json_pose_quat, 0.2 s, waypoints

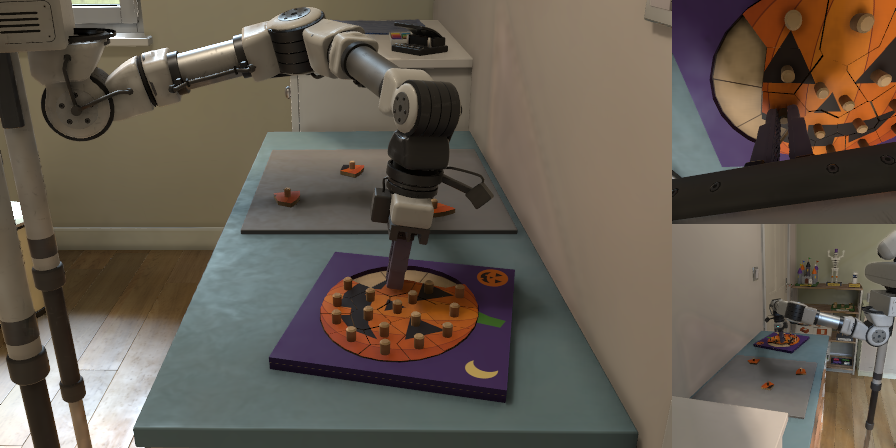R 627 -400 815, -14 4 -99, -28 -96 0, 10. Base. Camera 342 -1174 1229, 24 89 -38, 96 -26 -1
{"arm": {"position": [0.627, -0.400, 0.815], "rotation": [0.012, -0.987, 0.143, 0.072], "gripper": 0.010}, "base": [0.000, 0.000, 0.000]}

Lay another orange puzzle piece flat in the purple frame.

{"arm": {"rotation": [0.013, -0.987, 0.142, 0.076], "gripper": 0.022}, "base": [-0.001, 0.000, 0.000]}
